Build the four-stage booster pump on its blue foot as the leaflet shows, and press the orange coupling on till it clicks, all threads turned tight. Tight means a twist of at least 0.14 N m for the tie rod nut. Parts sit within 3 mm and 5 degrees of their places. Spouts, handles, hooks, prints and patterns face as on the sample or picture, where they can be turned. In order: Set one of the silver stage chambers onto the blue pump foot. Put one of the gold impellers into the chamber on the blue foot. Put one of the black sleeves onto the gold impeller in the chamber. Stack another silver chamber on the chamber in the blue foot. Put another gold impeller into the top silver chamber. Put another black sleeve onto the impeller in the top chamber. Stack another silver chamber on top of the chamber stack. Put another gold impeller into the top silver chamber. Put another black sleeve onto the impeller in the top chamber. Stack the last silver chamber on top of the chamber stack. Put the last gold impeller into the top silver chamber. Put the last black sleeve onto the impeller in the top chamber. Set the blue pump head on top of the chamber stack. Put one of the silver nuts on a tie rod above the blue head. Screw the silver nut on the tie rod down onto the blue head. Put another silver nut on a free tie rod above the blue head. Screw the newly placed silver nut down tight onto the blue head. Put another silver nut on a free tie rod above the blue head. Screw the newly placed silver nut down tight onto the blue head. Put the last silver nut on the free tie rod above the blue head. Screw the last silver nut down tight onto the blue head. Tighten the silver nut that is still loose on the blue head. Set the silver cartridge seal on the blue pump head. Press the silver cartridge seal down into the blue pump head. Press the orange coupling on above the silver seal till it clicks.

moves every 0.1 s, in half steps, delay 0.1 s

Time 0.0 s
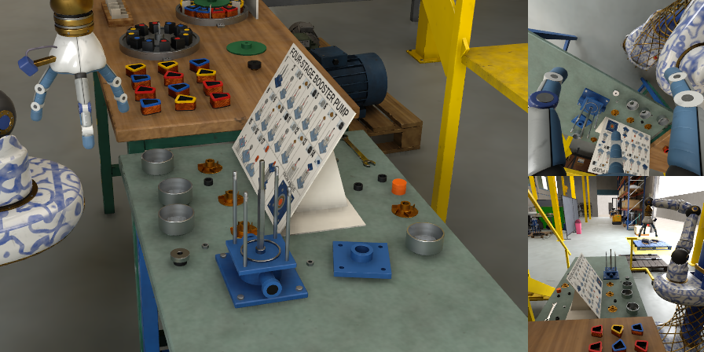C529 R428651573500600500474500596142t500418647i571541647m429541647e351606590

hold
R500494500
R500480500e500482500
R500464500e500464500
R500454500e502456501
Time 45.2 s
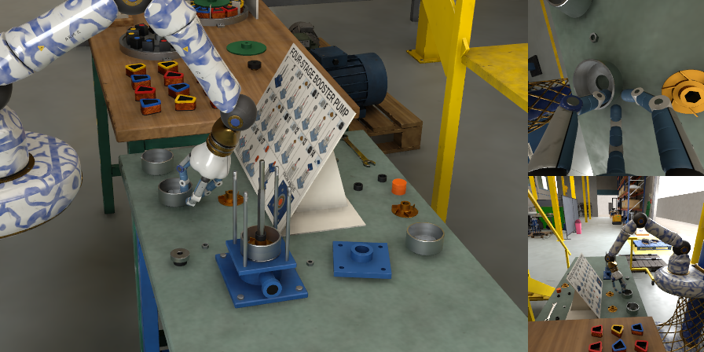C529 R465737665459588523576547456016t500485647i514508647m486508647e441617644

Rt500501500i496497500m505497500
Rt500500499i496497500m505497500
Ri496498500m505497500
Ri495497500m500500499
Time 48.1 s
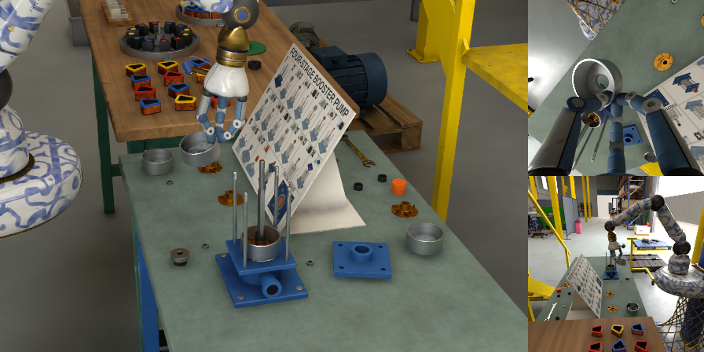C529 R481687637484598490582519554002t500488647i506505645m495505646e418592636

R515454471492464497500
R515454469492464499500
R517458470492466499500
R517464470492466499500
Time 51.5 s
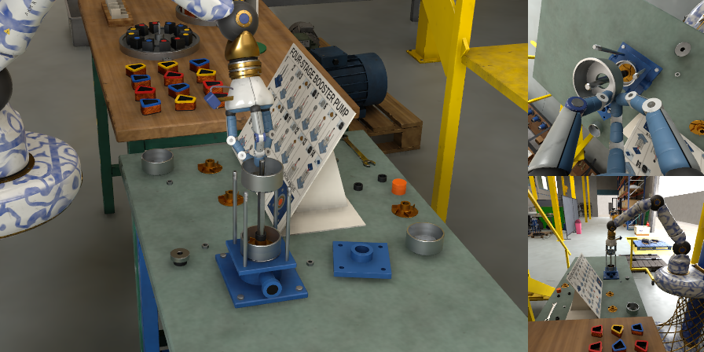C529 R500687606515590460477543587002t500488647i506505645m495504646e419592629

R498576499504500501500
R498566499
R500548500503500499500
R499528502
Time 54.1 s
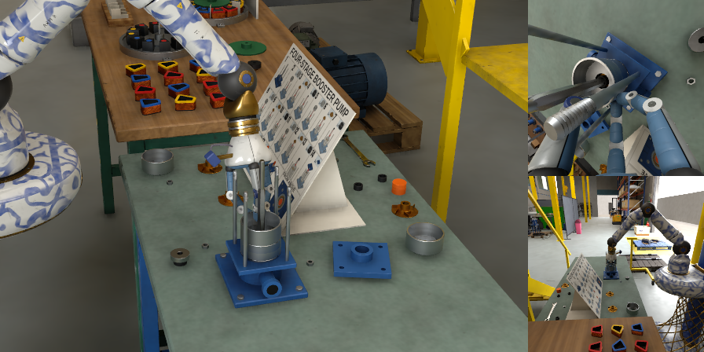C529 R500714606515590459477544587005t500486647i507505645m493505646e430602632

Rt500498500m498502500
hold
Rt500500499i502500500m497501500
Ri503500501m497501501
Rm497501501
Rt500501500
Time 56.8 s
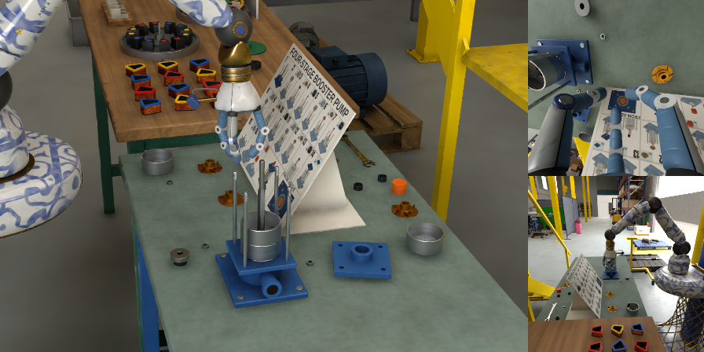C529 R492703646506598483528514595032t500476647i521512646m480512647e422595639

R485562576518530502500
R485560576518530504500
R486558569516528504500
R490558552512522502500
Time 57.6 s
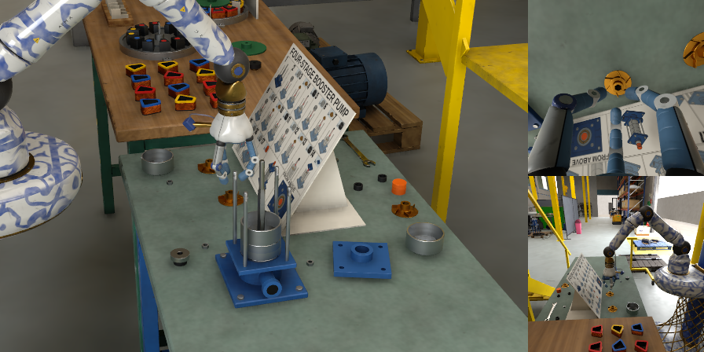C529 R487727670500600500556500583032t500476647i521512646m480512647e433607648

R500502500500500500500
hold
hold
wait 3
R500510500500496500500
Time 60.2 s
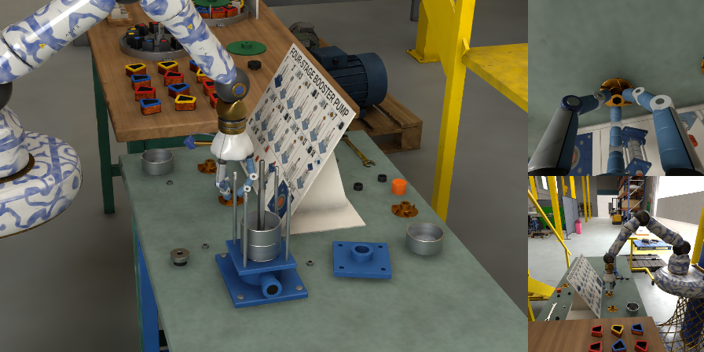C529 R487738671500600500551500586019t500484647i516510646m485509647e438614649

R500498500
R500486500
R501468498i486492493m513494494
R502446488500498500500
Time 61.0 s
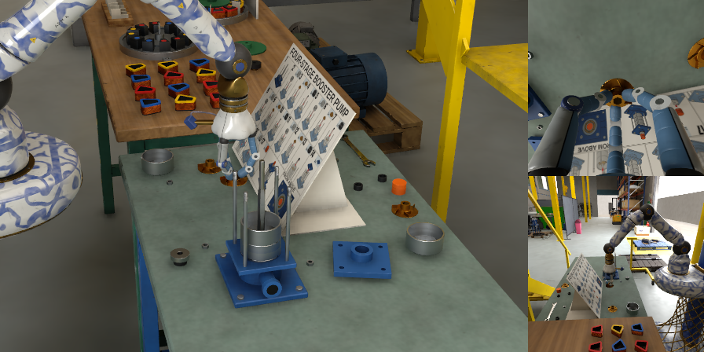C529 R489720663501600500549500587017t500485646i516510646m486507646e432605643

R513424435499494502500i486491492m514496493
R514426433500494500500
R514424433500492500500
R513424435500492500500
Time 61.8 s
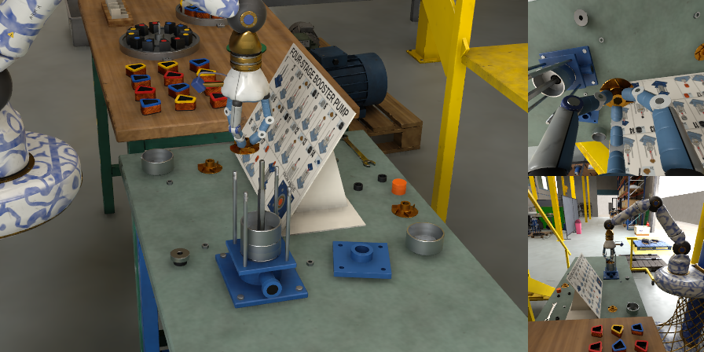C529 R495687634500600500539500592017t500485646i517508646m487509646e420593628

R514426433500492500500
R516436425500492500500
R517450417498492499500
R518470409498492499500i484494492
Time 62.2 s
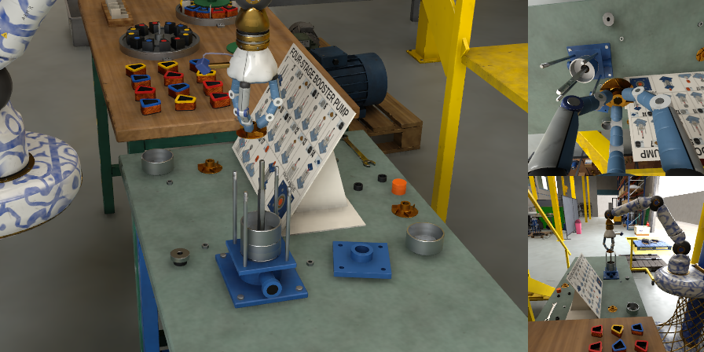C529 R498671618500600500533500594017t500485646i517509646m487509646e418592623

R518486409500490500500
R517496419500492500500
R513504435498494499500
R507512462498496499500
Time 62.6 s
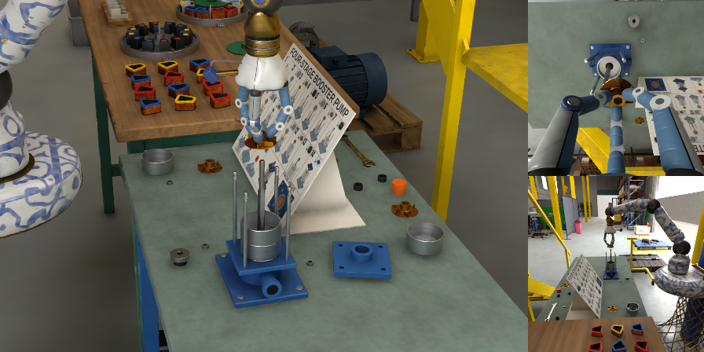C529 R501669599500600500528500596017t500486646i517509646m487509646e421596615

R504516484
R501512496
hold
hold
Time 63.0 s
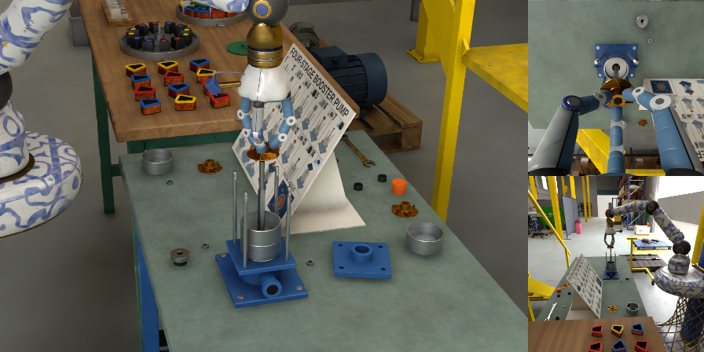C529 R502672595500600499526501596017t500486646i517509646m487509646e423599613

hold
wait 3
R498500499500502500500
R499500497500506500500
R499500497500512500500
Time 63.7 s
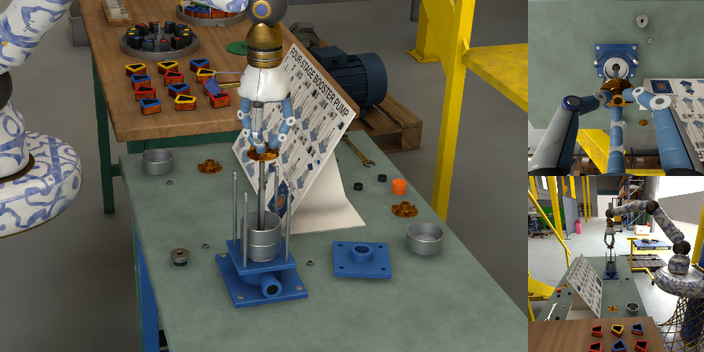C529 R502672595500600499527501596017t500486646i517509646m487509646e423598613

R501502498500516500500t501508496i483494491
R501502498500516500500
R499504497500514500500
R498508499
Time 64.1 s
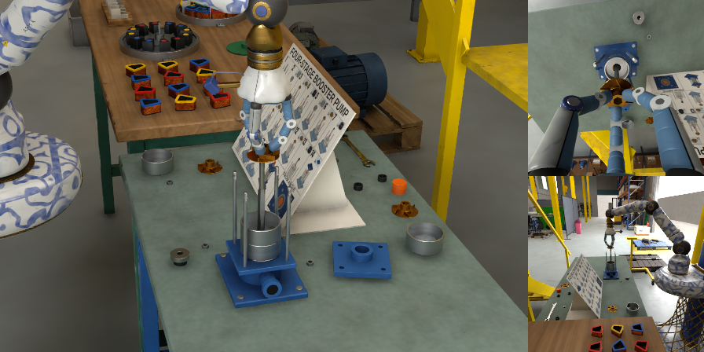C529 R502672595500600499538501593017t500486646i516510646m486509646e423599613

R500508500500502500500
R500506500
hold
Rt501508497i484493492
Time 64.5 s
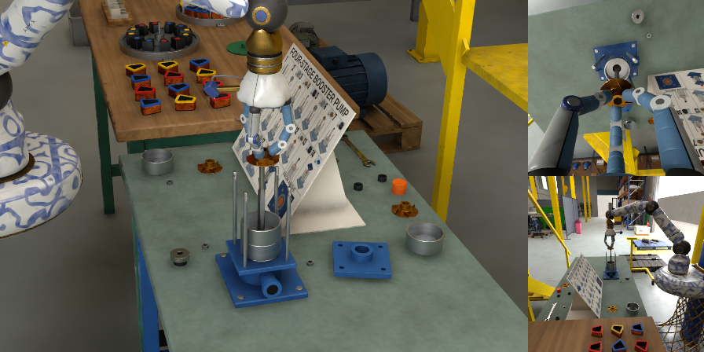C529 R502674595500600499540501592017t500486646i516510646m486508646e423599613

hold
hold
R502502501
R502504501
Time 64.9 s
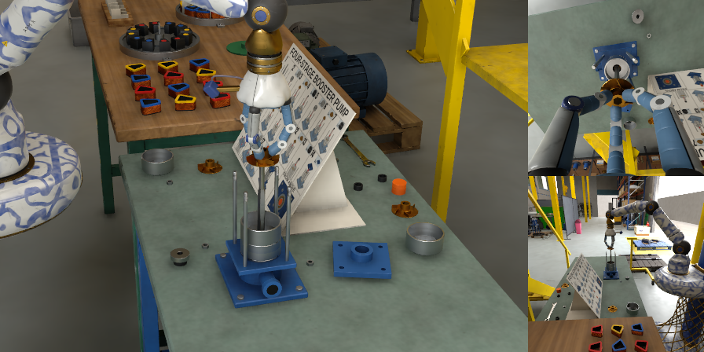C529 R502674595500600499540501592017t500485646i516510646m486508646e423599613

R500506500
R500506500
R500506500
R500506500
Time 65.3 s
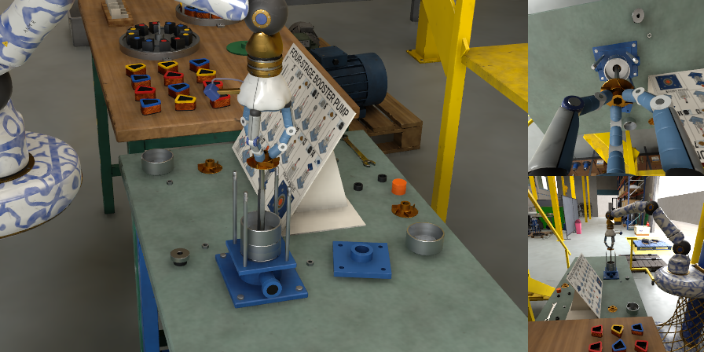C529 R502675595500600499540501592017t500485646i516510646m486508646e424599613

hold
hold
hold
R500512500t501508496i484492491m512496494
R500528500
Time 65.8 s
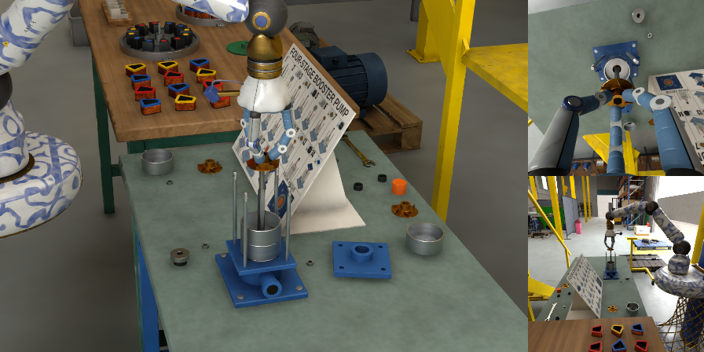C529 R502676595500600499540501592017t500485647i516510646m486508646e424599613

R500542500
R498550499t501507497
R498542499t501507497
R498526499t501507497m513496494
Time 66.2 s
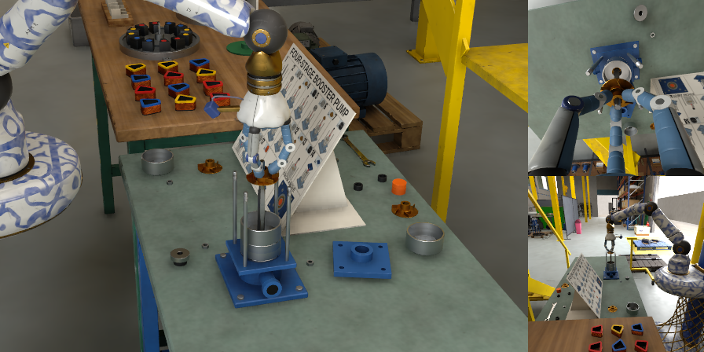C529 R502685595500600499540501592017t500485646i516510646m486508646e425601613

R500512500t501508497
Rt501508497
Rt501508496
hold
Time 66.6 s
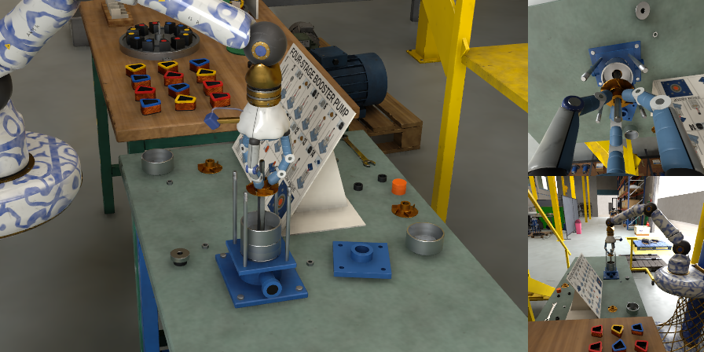C529 R502689595500600499540501592017t500485647i516510646m486508646e426602612

hold
R500502500
R500506500
R500510500
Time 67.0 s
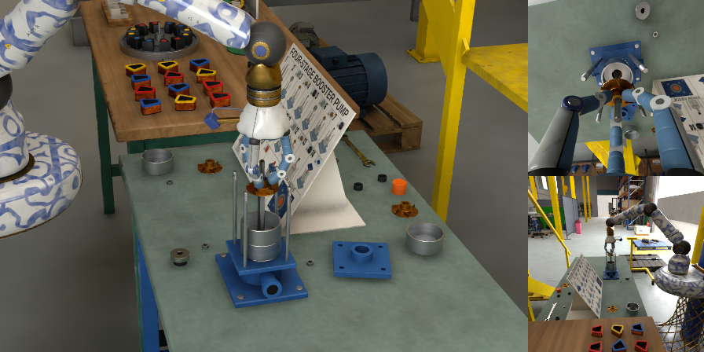C529 R502689595500600499540501592017t500486646i516510646m486509646e426602612

R500510500
R501508498
R501506498
R500504500
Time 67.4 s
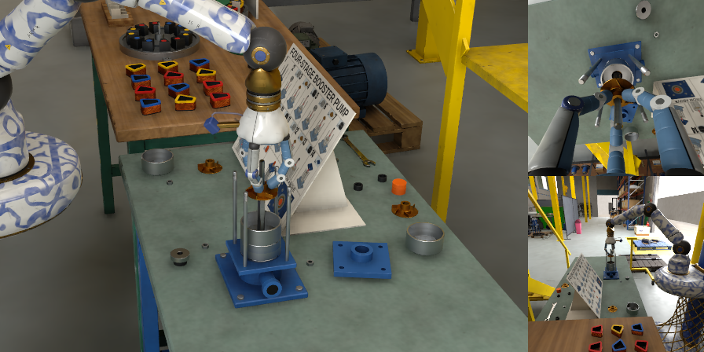C529 R502691594500600499540501592017t500485646i516509646m486509646e427602612

hold
hold
R500512500
R500526500500502500500
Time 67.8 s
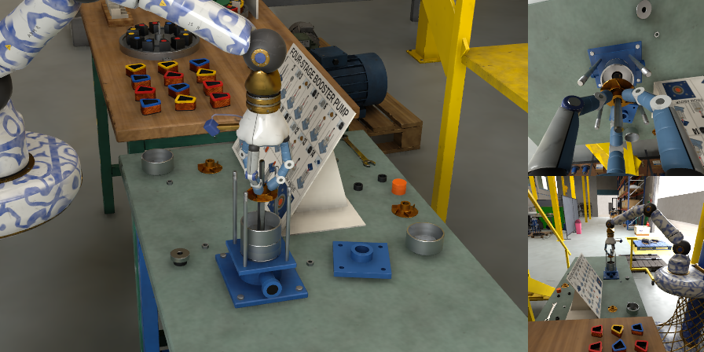C529 R502692594500600499540501592017t500486646i516509646m486509646e427602612

R501536498
R501538498
R500534500t501507497
R500524500t501505498i487495494m509496496
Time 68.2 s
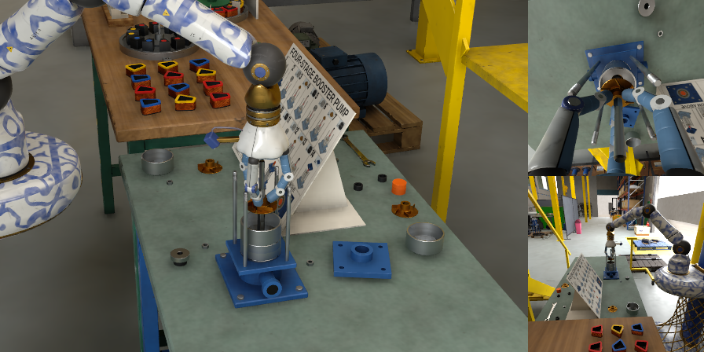C529 R502699594500600499541501591017t500486646i517509646m487509646e429604611

R498522499t500502499i495498498m502499499
Rt500500499i499501500m498501500
Rt500499499i500501500
Rt500498499i500501499m497502500
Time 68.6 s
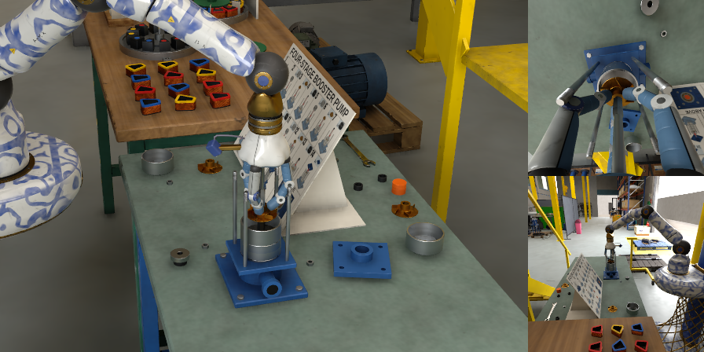C529 R503702595499600498540502592019t500485647i518509646m487509646e430606611

Rt500498499i501501499m497502500
Rt500498500i501501500
Rt500498500i501501500
Rt500498500
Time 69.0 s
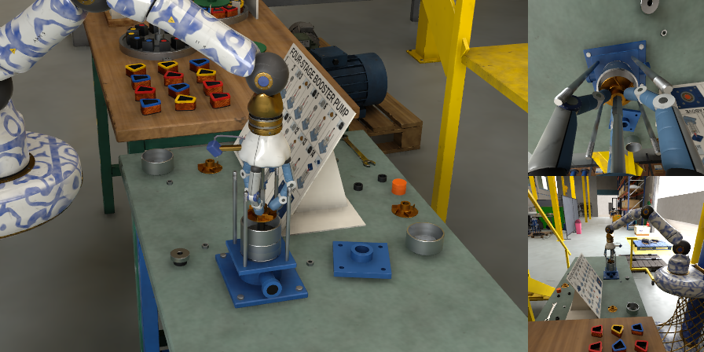C529 R503702595499600498540502592023t500483646i519511646m484511646e430606611

Ri499500500
Rt500497500i498499500
Ri497499500
Rt500496501i498499500
R495496496
R495486496t500496501
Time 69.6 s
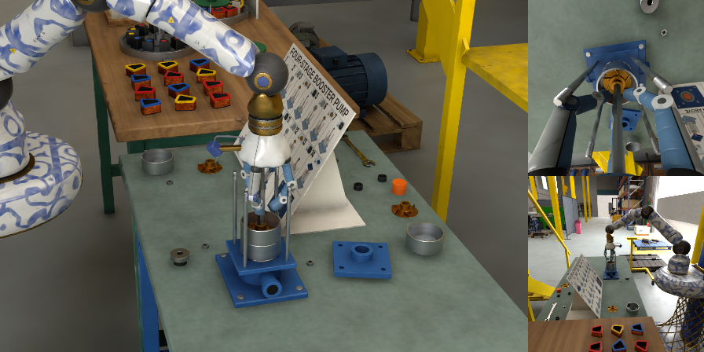C529 R503702595500600498540502592022t500483646i518510646m483511646e430606611

R494470498
R494444500t500497501
R496422501
R500410500t500499500
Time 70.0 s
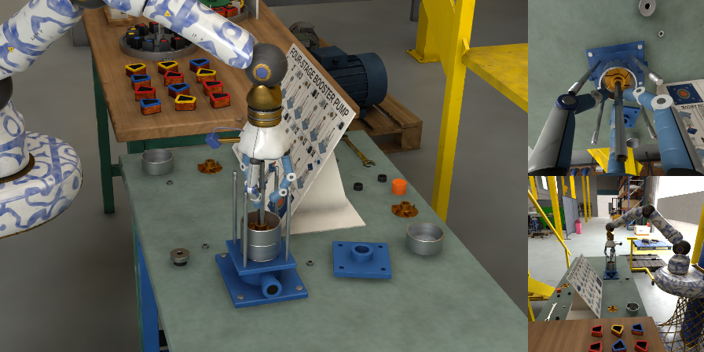C529 R502696594500600499540501592025t500479647i517510646m483511646e428604611

R501406504500500500500t500498500i503501501m497501501
R496414528
R495430556
R492458580i501501500
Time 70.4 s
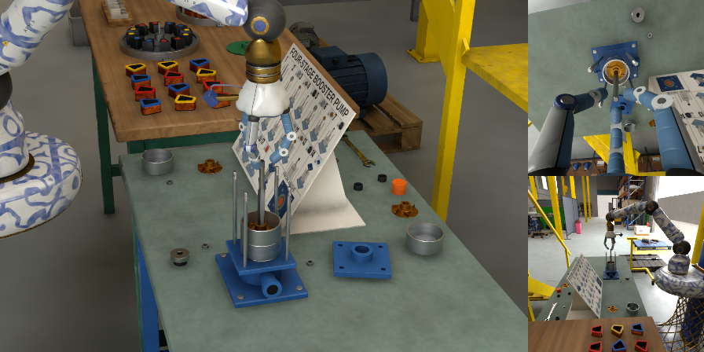C529 R502676597501600499541501591028t500477647i519511647m481512647e423598614

R490484592m499500500
R490492598
R490492598
R488492598
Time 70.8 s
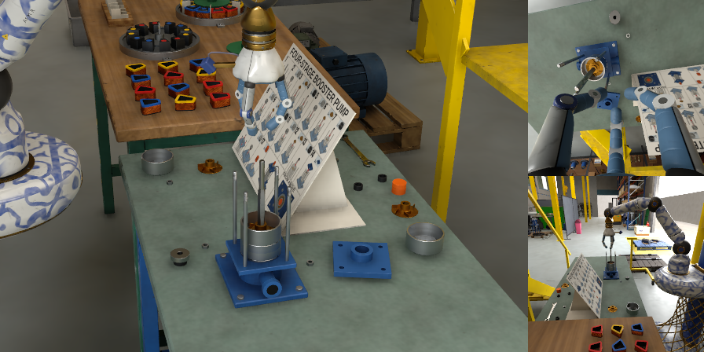C529 R500670616501600499540501591030t500477647i520511647m480512647e419594622

R489494594
R492494580
R494496564
R494496545
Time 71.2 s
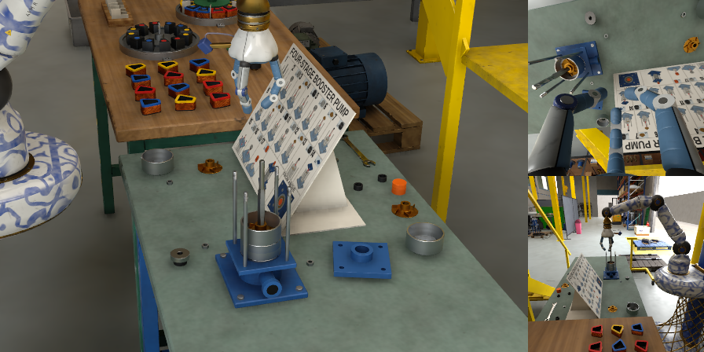C529 R498669636501600499541501591030t500477647i520511647m480512647e417592629

R496498528
R498500512
hold
R500500500
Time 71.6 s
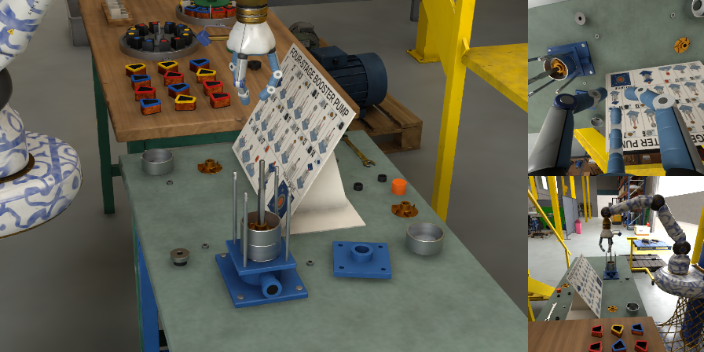C529 R497668643501600499540501591030t500477647i520511647m480512647e417591632

hold
hold
B503499502
B508497504
B515496507
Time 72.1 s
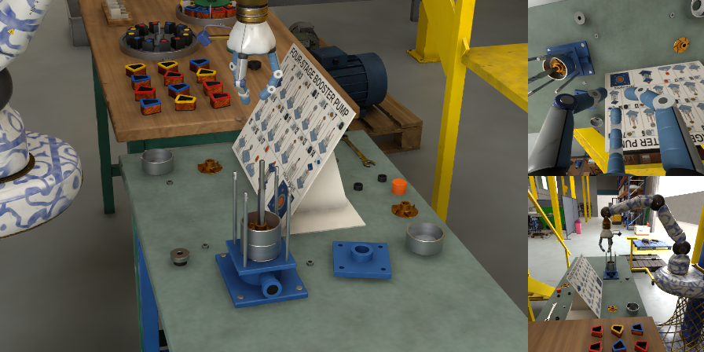C529 R497668644501600499540500592030t500477647i520511647m480512647e418591632

R503500499499500502500 B520494510
B525493513
B530491516
B534490518
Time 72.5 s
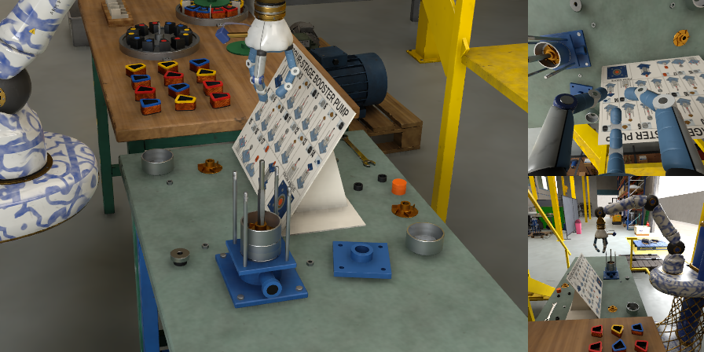C529 R507668649500600499537501593030t500477647i520511647m480512647e427592634

B537489520
B540489521
B542488521
B543488522
